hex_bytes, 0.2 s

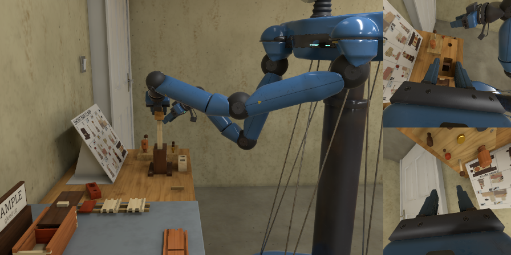R -123 364 1740, -69 64 33, -44 0 -90, 46. L -138 263 1444, -3 64 77, 100 0 4, 38. Base. Camera 540, 0 23 97, 100 0 0

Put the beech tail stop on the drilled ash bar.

8008008008008008008407DD7FD8218017DF802BE9800800800
